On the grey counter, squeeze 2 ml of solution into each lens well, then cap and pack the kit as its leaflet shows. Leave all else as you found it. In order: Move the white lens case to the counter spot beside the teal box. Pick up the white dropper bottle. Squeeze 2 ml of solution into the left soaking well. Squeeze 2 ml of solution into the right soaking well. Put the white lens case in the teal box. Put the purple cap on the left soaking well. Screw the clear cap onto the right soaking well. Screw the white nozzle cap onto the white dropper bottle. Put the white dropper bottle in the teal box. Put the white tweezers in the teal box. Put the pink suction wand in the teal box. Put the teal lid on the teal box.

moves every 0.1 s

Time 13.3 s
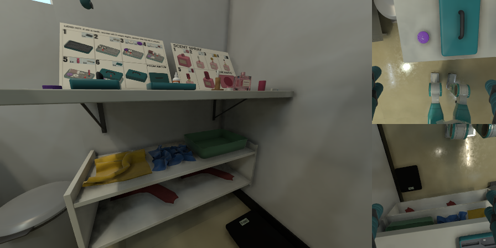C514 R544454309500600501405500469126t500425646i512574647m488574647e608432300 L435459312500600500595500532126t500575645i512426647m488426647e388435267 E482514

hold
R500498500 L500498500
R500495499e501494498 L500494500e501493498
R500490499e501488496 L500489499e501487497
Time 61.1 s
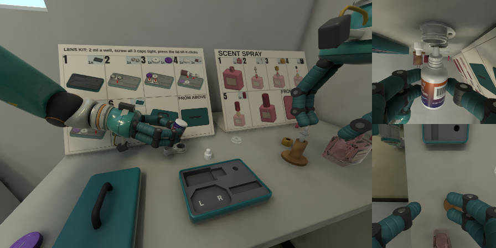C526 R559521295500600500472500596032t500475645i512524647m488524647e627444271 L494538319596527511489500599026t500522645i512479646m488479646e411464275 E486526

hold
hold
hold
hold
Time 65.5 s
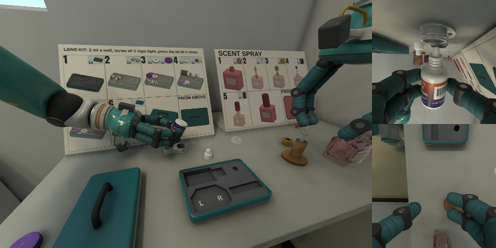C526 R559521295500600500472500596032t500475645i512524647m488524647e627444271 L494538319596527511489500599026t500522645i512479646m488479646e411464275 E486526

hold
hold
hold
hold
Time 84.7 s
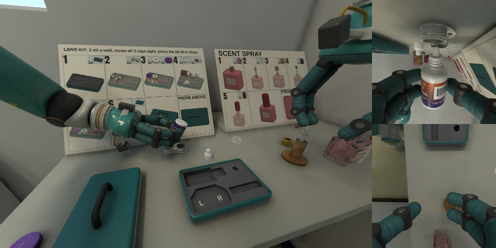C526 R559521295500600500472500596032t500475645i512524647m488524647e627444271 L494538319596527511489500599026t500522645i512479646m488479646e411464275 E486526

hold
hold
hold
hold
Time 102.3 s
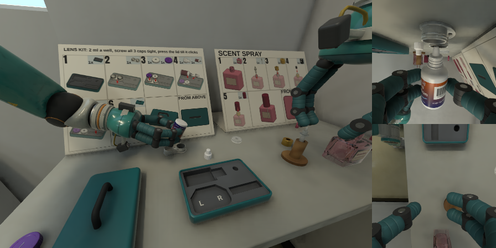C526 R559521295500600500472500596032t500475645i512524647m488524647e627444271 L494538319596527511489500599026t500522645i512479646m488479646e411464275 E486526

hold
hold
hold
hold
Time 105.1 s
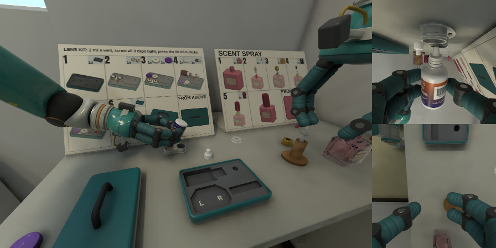C526 R559521295500600500472500596032t500475645i512524647m488524647e627444271 L494538319596527511489500599026t500522645i512479646m488479646e411464275 E486526

hold
hold
hold
hold
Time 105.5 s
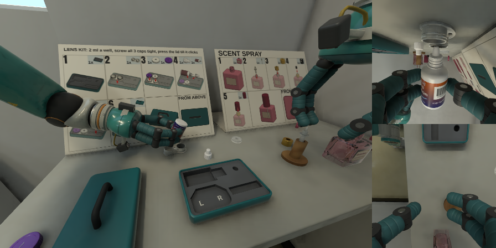C526 R559521295500600500472500596032t500475645i512524647m488524647e627444271 L494538319596527511489500599026t500522645i512479646m488479646e411464275 E486526

hold
hold
hold
hold
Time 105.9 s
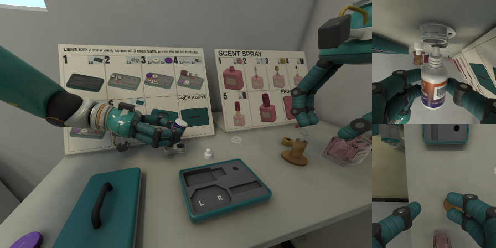C526 R559521295500600500472500596032t500475645i512524647m488524647e627444271 L494538319596527511489500599026t500522645i512479646m488479646e411464275 E486526

hold
hold
hold
hold
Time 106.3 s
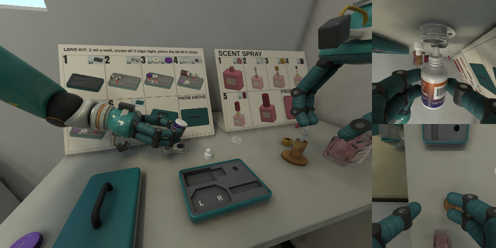C526 R559521295500600500472500596032t500475645i512524647m488524647e627444271 L494538319596527511489500599026t500522645i512479646m488479646e411464275 E486526

hold
hold
hold
hold
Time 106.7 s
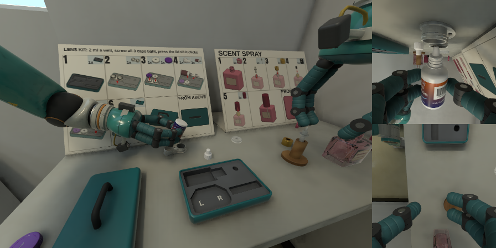C526 R559521295500600500472500596032t500475645i512524647m488524647e627444271 L494538319596527511489500599026t500522645i512479646m488479646e411464275 E486526

hold
hold
hold
hold
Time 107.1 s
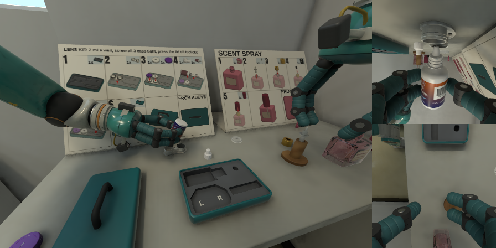C526 R559521295500600500472500596032t500475645i512524647m488524647e627444271 L494538319596527511489500599026t500522645i512479646m488479646e411464275 E486526

hold
hold
hold
hold
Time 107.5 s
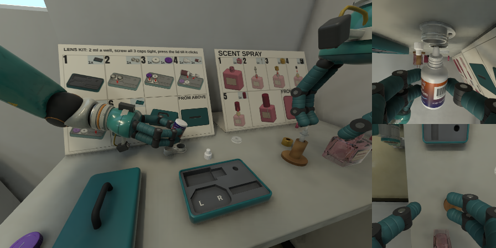C526 R559521295500600500472500596032t500475645i512524647m488524647e627444271 L494538319596527511489500599026t500522645i512479646m488479646e411464275 E486526

hold
hold
hold
hold
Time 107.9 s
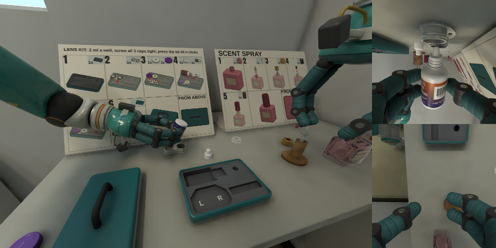C526 R559521295500600500472500596032t500475645i512524647m488524647e627444271 L494538319596527511489500599026t500522645i512479646m488479646e411464275 E486526

hold
hold
hold
hold
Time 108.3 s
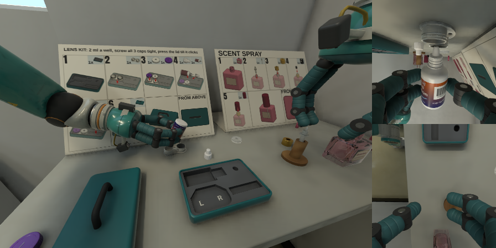C526 R559521295500600500472500596032t500475645i512524647m488524647e627444271 L494538319596527511489500599026t500522645i512479646m488479646e411464275 E486526

hold
hold
hold
hold
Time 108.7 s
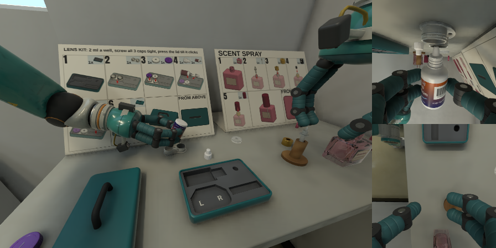C526 R559521295500600500472500596032t500475645i512524647m488524647e627444271 L494538319596527511489500599026t500522645i512479646m488479646e411464275 E486526

hold
hold
hold
hold
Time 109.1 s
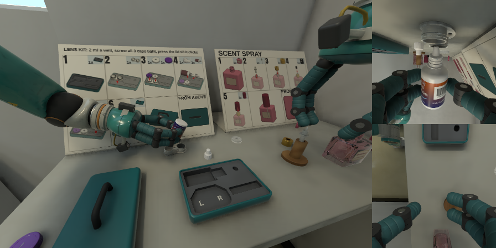C526 R559521295500600500472500596032t500475645i512524647m488524647e627444271 L494538319596527511489500599026t500522645i512479646m488479646e411464275 E486526

hold
hold
hold
hold
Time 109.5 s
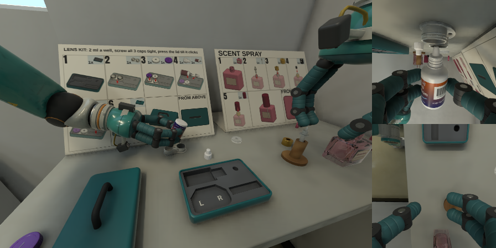C526 R559521295500600500472500596032t500475645i512524647m488524647e627444271 L494538319596527511489500599026t500522645i512479646m488479646e411464275 E486526

hold
hold
hold
hold
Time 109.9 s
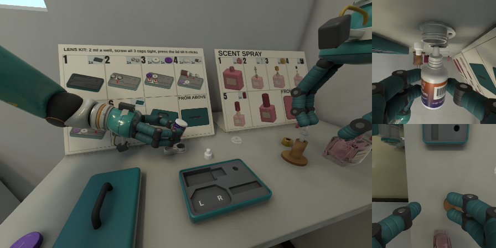C526 R559521295500600500472500596032t500475645i512524647m488524647e627444271 L494538319596527511489500599026t500522645i512479646m488479646e411464275 E486526

hold
hold
hold
hold
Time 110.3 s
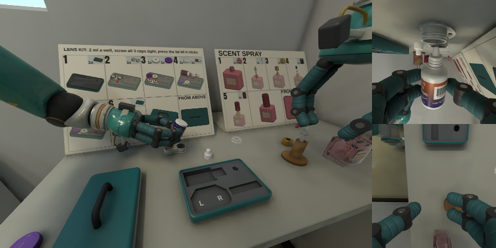C526 R559521295500600500472500596032t500475645i512524647m488524647e627444271 L494538319596527511489500599026t500522645i512479646m488479646e411464275 E486526

hold
hold
hold
hold
